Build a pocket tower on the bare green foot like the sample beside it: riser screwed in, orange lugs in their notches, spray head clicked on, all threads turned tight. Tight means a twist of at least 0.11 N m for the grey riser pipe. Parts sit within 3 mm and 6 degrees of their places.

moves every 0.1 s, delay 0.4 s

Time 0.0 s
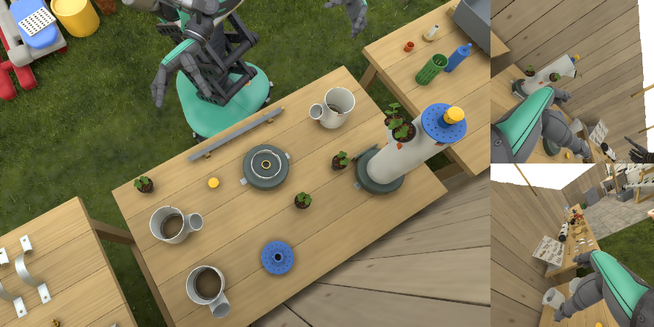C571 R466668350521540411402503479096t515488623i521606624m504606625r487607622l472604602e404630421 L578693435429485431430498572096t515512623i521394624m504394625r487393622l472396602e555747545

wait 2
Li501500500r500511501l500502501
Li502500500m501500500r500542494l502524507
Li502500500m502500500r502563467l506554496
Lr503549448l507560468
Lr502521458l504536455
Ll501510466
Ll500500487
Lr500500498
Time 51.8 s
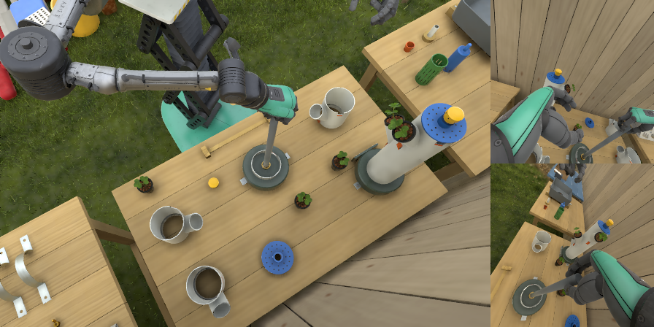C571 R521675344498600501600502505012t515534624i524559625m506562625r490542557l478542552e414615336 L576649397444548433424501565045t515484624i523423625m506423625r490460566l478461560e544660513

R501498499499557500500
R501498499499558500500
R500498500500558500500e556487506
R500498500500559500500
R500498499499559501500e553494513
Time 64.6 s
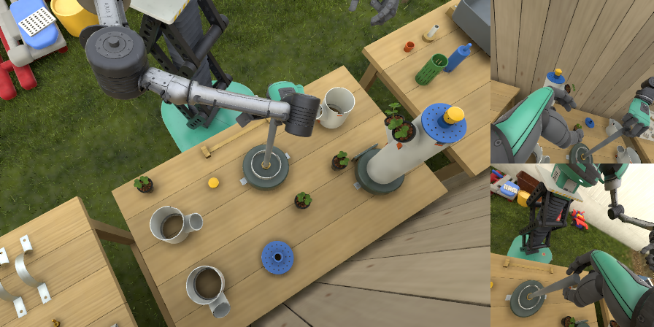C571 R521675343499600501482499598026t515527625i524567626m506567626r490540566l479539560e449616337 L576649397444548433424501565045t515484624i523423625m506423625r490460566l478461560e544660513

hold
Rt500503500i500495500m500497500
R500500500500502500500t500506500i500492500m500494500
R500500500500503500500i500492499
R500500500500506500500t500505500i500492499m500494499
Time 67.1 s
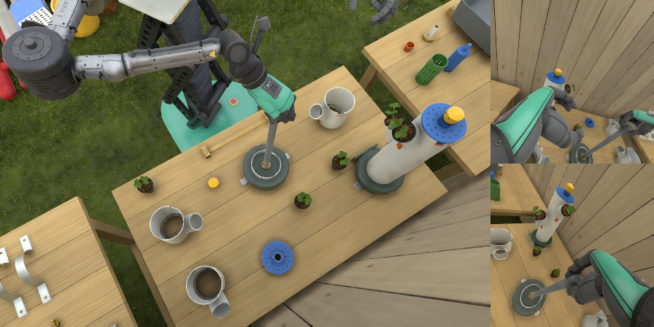C571 R522675344499600500578501438010t509534624i524556625m507563626r490542556l478541551e420615335 L576649397444548433424501565045t515484624i523423625m506423625r490460566l478461560e544660513

R498498497499560502500t521527489i498493497
R497498498500560502500t523527489i498496498m499481491e549492515
R496498499501560501500t526526489m500480490e544483519
R496498499500560501500i499500499m500478489e538479521
R495497499500555501500e531485519
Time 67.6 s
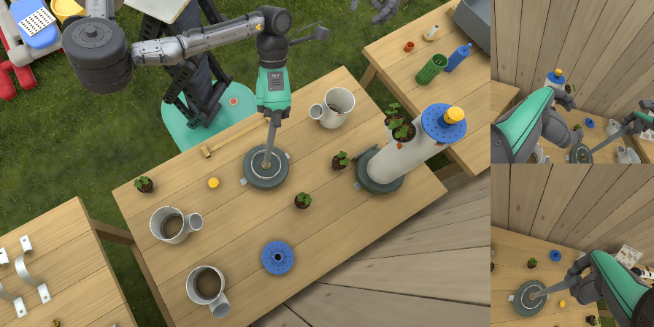C571 R523675344500600500498500400005t502537622i523549623m506563626r490543556l478542551e442611336 L576649397444548433424501565045t515484624i523423625m506423625r490460566l478461560e544660513

R495496500501544501500i500504502m495478490e521490514
R495496501501530500500i501506503m493477489e511495508
R495495502501516499500t520517495i500502501m495482493
R496495503t521518494i500501501m499479492
hold
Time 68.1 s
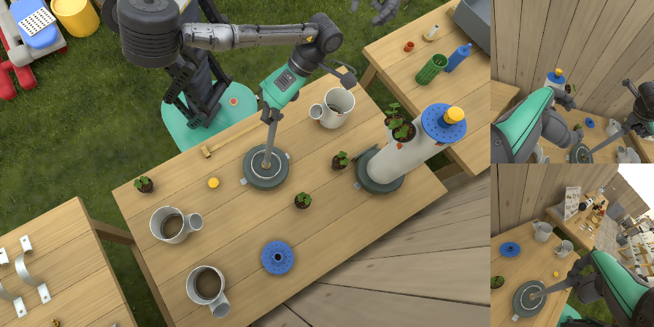C571 R523676342498600499413498450000t496543619i521541619m511565626r490543556l478542551e465604346 L576650397444548433424501565045t515484624i523423625m506423625r490460566l478461560e544660513

hold
R496495504501500499500t513511499i500501501m500488496
R496495504501497499500t501501500i500500499m500499500
R496495504501490498500t501500500i500501500m500501500
R496496504500482498500t501499500i500502500m500502500
R497496505500469499500t502499499i500502500m500503499
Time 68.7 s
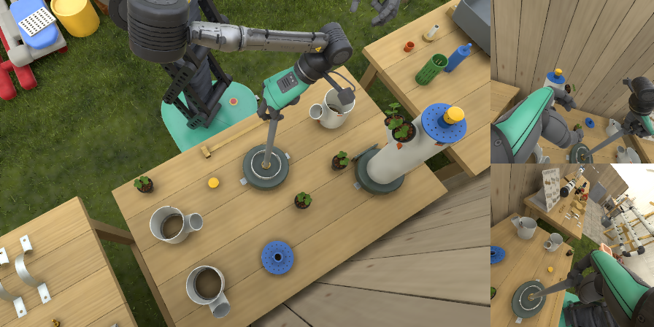C571 R523676342498600499408498462000t495544618i521540619m506565627r490543556l478542551e467604347 L576649396444548433424501565045t515484624i523423625m506423625r490460566l478461560e544660513

R497497505501457500500t502499500i501503500e480488493
R496497505501451500500t509490503i502516503m500506499r500499502l500499501e473488490
R495497504501450500500t515482505i503525504m500510500r500498506l501498505e469490489
R495498503501451500500t520475504i501533503m501514499r500499505l500499504e464495487
R495500501501452500500t512483502i500538500r500499503l500499503e459506484
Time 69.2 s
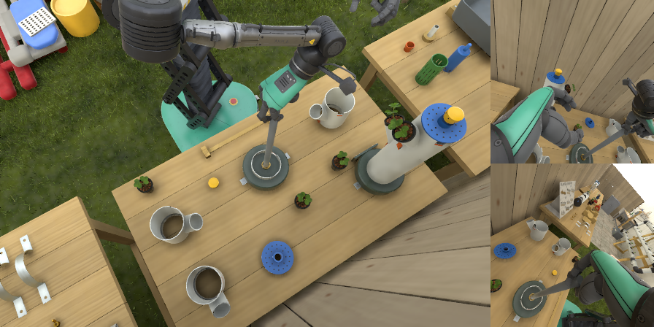C571 R523675342499600499420499440000t493540619i521542620m506567627r490543556l478542551e464602346 L576649397444548433424501565045t515484624i523423625m506423625r490460566l478461560e544660513

R498500500500460500500t505492501i500516501m500504499r500500502l500500502e463511486
R499500500500471500500i500500502m500499500r500500502
R501500501500484500500t501500500i500492502m500497500r500500502l501500502e483509494
Rr500500502
Rr500500502l500500502
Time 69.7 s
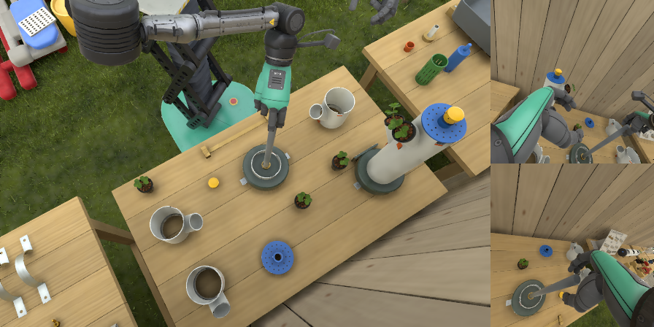C571 R522674343499600500493500400051t514515624i523580624m506582625r490541561l478540555e448599340 L575649397444548433424501565045t515484624i523423625m506423625r490460566l478461560e544660513

Rr500500502l500500502
hold
Rr500499501
R500500499
R500501499
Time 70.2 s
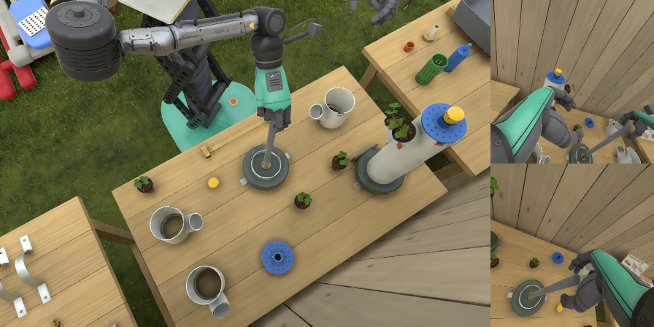C571 R522674344499600500521500402051t515514624i523580625m506580625r490541564l479539558e440603337 L576649397444548433424501565045t515484624i523423625m506423625r490460566l478461560e544660513

hold
hold
hold
R500488500
R500474499
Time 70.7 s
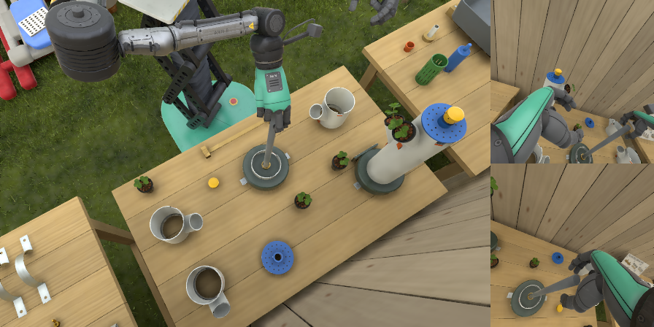C571 R522675343499600500520500402051t515514624i523579625m506580625r490540566l478539559e440603337 L575649397444548433424501565045t515484624i523423625m506423625r490460566l478461560e544660513

R498462496500501499500
R495459490500502498500
R489464476499506495500e475496499
R483472462498510492500e468502498
R479479453498512490500
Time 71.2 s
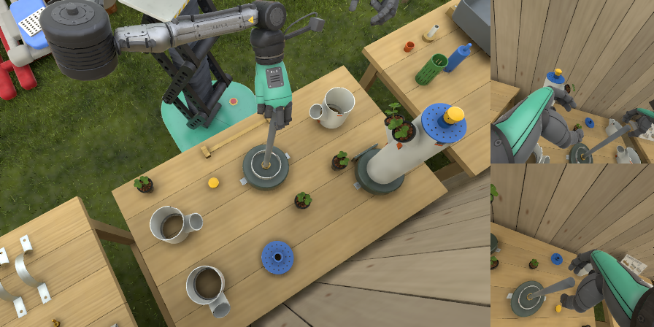C571 R522668343499600500520500402051t515514624i523579625m506580625r490540566l478539559e439602338 L575649397444548433424501565045t515484624i523423625m506423625r490460566l478461560e544660513

R478484450497512489500
R479492448497512489500
R479500448498512489500
R481510449499511488500
R481518451499510488500
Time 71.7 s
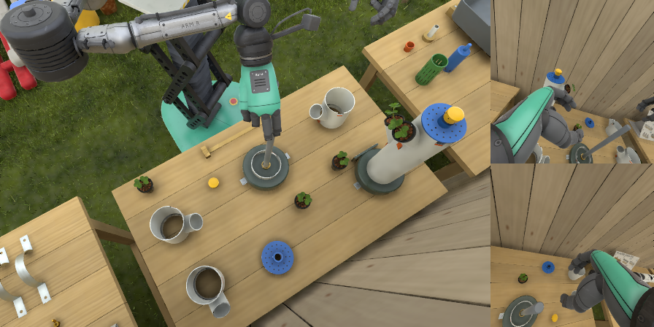C571 R515653326511599497506496400051t515514624i523579625m506580625r490540566l478539559e425602337 L575649397444548433424501565045t515484624i523423625m506423625r490460566l478461560e544660513

R478523454499509487500
R472525457499509487500
R465524462500510486500
R459522467500510485500
R456518473501509484500
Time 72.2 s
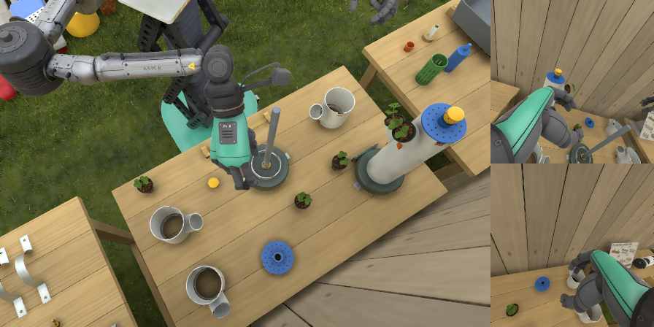C571 R505656300530595491486495401051t515514624i523579625m506580625r490540566l478539559e410613337 L575649397444548433424501565045t515484624i523423625m506423625r490460566l478461560e544660513

R456515478501508485500e463530525
R464511485501506488500e472524522
R476508491501504492500
R488504496500502496500
hold
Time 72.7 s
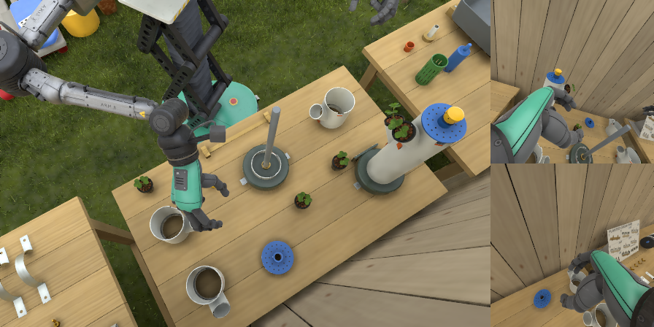C571 R487667283552584485469502405051t515514624i523579625m506580625r490540566l478539559e392626345 L575649397444548433424501565045t515484624i523423625m506423625r490460566l478461560e544660513

R500500500
hold
hold
Rt500494501i500508499m500503500r500500501
R500499500t500478499i500525495m500517498r499501514l501498506
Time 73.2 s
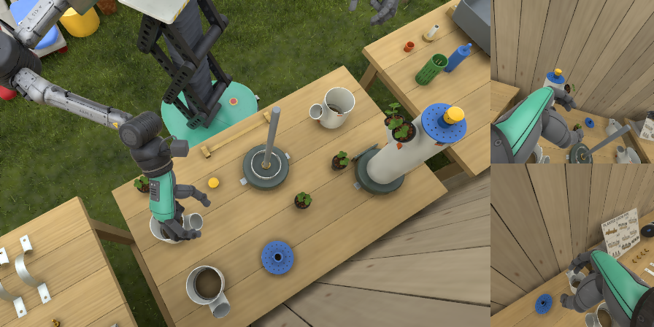C571 R478670279559579483465506406051t515514624i523579625m506580625r490540566l478539559e383634352 L576649397444548433424501565045t515484624i523423625m506423625r490460566l478461560e544660513

Rt498463493i499540488m499531494r496524541l499506529
Rt500460484i498537485m498538488r494564544l494540544
Rt499472484i498525486m498531486r496587519l488577523
Rt500486489m499520489r500564496l492574495
Rt501494494m499509494r503529490l497544480
Rt501498497r502508495l502513489
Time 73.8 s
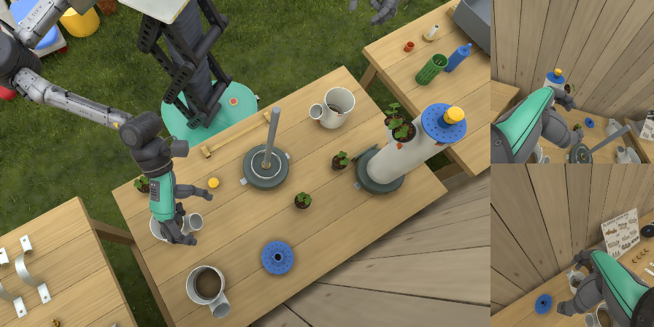C571 R478669279559579483465506406096t514484621i523613618m506604622r488551599l479540581e383633352 L575649397444548433424501565045t515484624i523423625m506423625r490460566l478461560e544660513

R500500500l501505494 L500500500
R500503500e500497499 L500503500e499506498
R500508500e499495498 L500509500e498513496
R500515500e500499498 L500516500e498521496
R500520500e500505498 L500520500e499526496
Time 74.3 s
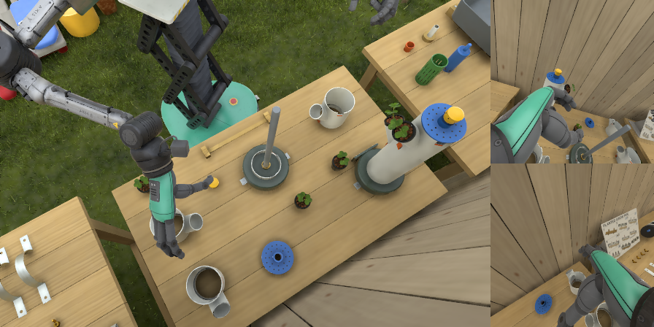C571 R478669279559579483465506406096t515464607i521630607m504630608r487630605l469622587e383633352 L575649397444548433424501565045t515484624i523423625m506423625r490460566l478461560e544660513

R500525500e501510498 L500526500e499530497
R500529500e501512498 L500529500e498531497
R501526500e502513499 L501526500e499528498
R500522500e502515499 L500522500e500526498
R500520500e501516499 L500521500e501525498
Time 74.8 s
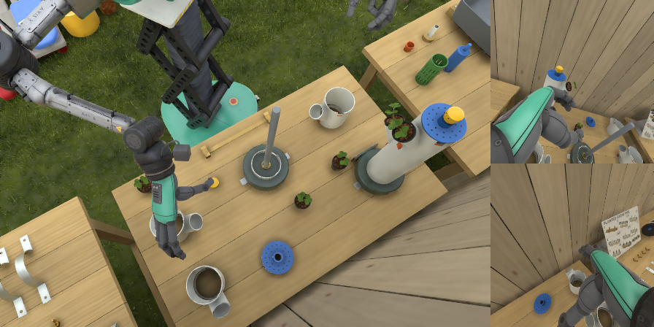C571 R478675279559579483465506407096t515463606i521630607m504630608r487631604l469625584e383633351 L575655397444548433424501565045t515484624i523423625m506423625r490460566l478461560e543667512

R500519500e501516500 L500520500e502524498
R500520500500500501500e501516500 L500521500e502524498
R500520500e501516500 L500520500e502524498
R500521500e501515500 L500521500e502525499
R500521500e501516501 L500520500e502525499
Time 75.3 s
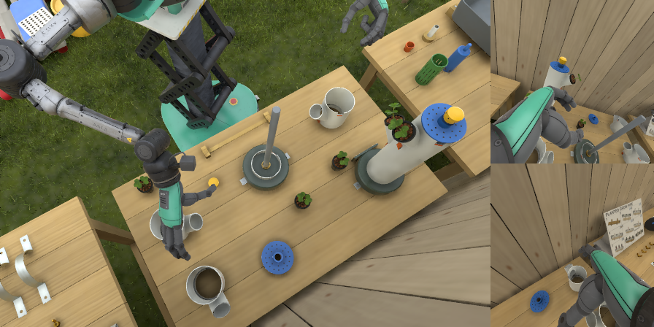C571 R479689279559579483465506406096t515463606i521630607m504630608r487631604l469625584e383640351 L576669397444548433424501565045t515484624i523423625m506423625r490460566l478461560e543682511

R500521500e501516501 L500521500500500501500e502525499
R500520500e501514501 L500521500e502525498
R500521500e502513501 L500521500e502525499
R500520500e502514501 L499520500e503525499
R500520500e502513501 L499520500e503526499
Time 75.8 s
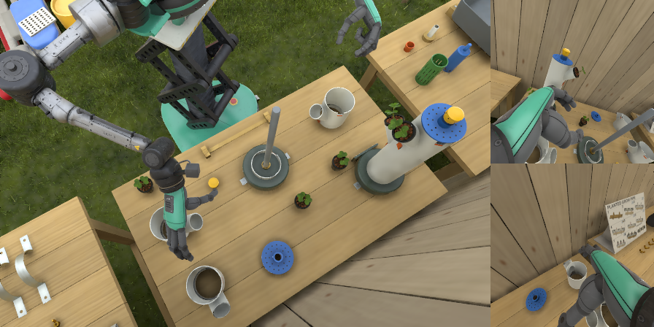C571 R478700279558580483465506407096t515463606i521630607m504630608r487631604l469625584e384648351 L576680397444548433424501565045t515484624i523423625m506423625r490460566l478461560e543695511

R500519500e502512502 L500519501e503526498
R500515500e501511503 L500514501500500499500e505524497
R499507500500500499500e501505503 L499507500e504517497
Re500499502 L499502500
hold
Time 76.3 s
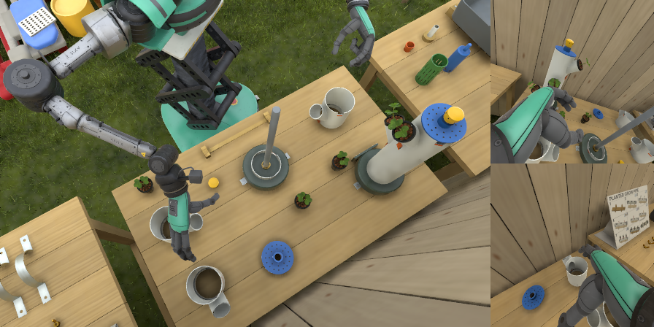C571 R479711279558579483465506407096t515463606i521630607m504630608r487631604l469625584e385655351 L576691397443548433424500564045t515484624i523423625m506423625r490460566l478461560e545708510

R500500501
hold
hold
hold
R502500500499499501500
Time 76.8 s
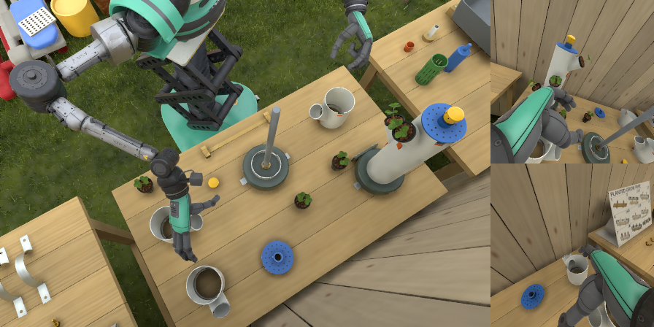C571 R478714279559579483465506407096t515463606i521630607m504630608r487631604l469625584e386657352 L575694397444548433424501564045t515484624i523423625m506423625r490460566l478461560e546714509

R506497500497497503500
R512494499494494505500
R519492498492490508500e510499491
R526490499489488510500e514499488
R532488500487486512500e519500485
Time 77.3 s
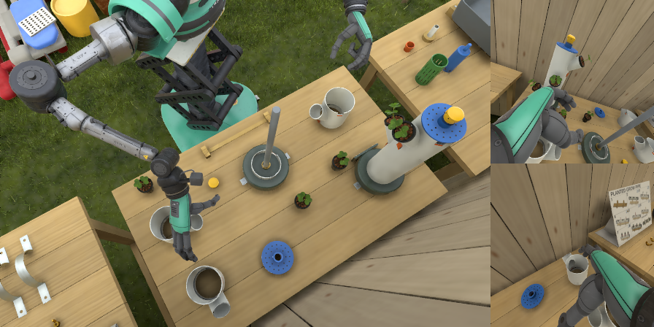C571 R479714279559579483465506406096t515463606i521630607m504630608r487631604l469625584e386657352 L575694397444548433424501564045t515484624i523423625m506423625r490460566l478461560e546715509

R537485501485484514500e520503484
R540484502483482515500e523508483
R543484503481482515500e524513483
R544484504480483515500e527518483
R542484504479484515500e526522485
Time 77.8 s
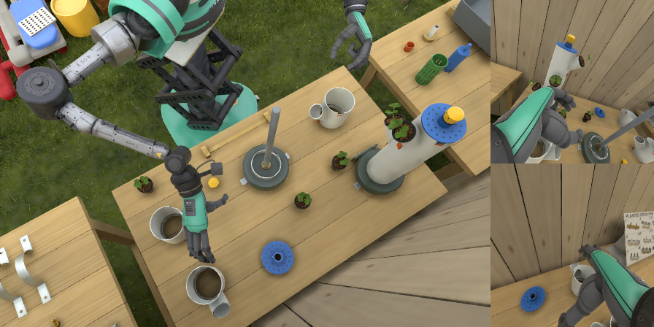C571 R489710279550584480483487402096t515463606i521630607m504630608r487631604l469625584e392657347 L575694397444548433424501564045t515484624i523423625m506423625r490460566l478461560e546715509

R538483504479486514500
R532485502480489513500e524529490 Le500499500
R525488498482493511500e523534493
R515495494486497508500e518540498
R508498490491500503500e515542502
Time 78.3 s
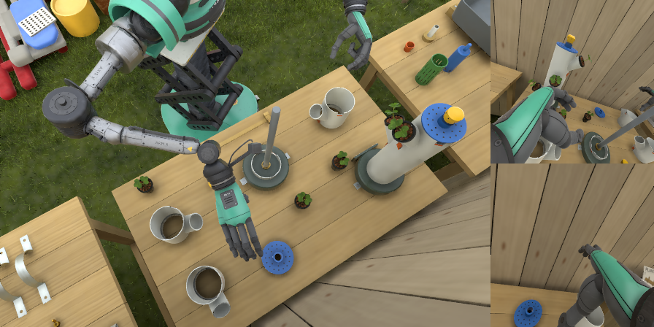C571 R510702279534587465520456412096t515463606i521630607m504630608r487631604l469625584e404665338 L575694397444548433424501564045t515484624i523423625m506423625r490460566l478461560e546715509

R500507488498503497500e510544507
R494516486506505490500e506546512
R487524485513508482500e501547517
R480530482518510477500e497545522
R472535481521512474500e493543526
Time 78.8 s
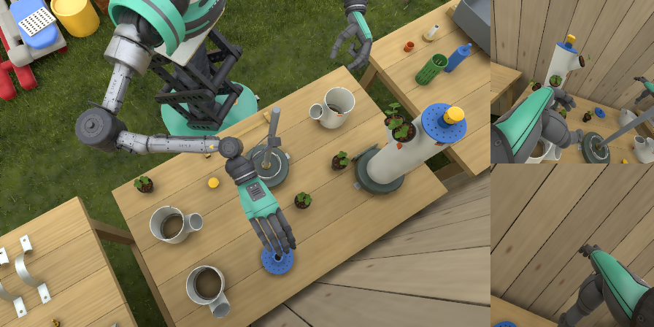C571 R521697277525580445538440430096t515463606i521630607m504630608r487631604l469625584e415682335 L576694397444548433424501564045t515484624i523423625m506423625r490460566l478461560e546714509

R463536479521514472500
R453539478519517473500
R446539479517518476500
R441538481515518479500e485524530
R439535484513518482500e484518528
